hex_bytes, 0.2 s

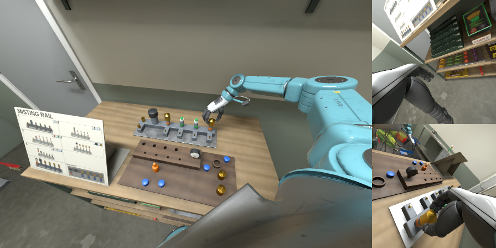R 143 466 487, 0 100 0, -98 0 -20, 39, tips 15 20 124, 24 74 125, 7 74 125. L -399 683 -189, 0 100 0, 50 0 -87, 96, tips 15 12 123, 21 -106 124, 4 -106 125. Base. Head -30 46. Camera 1437, 0 71 70, 100 0 0

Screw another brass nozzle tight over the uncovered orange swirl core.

80080080080D8022C4988800800800800800800800800800800800800800800800000800800800800800800800800800800800800800800
